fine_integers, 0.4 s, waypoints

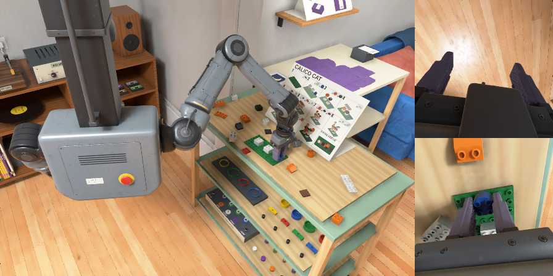R 195 -660 817, 0 0 -100, -48 88 0, 30. L 535 174 601, 0 0 -100, 0 -100 0, 94. Base. Camera -819 -205 1755, 77 -11 -62, -12 -99 2
19502,-66014,81738,-7765,30431,-14,2974,53488,17376,60147,31404,0,0,9400,0,0,0

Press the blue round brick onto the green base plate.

19503,-66016,81738,-7863,30423,15,4377,53415,17560,60278,31416,1,0,9400,-2,1,3
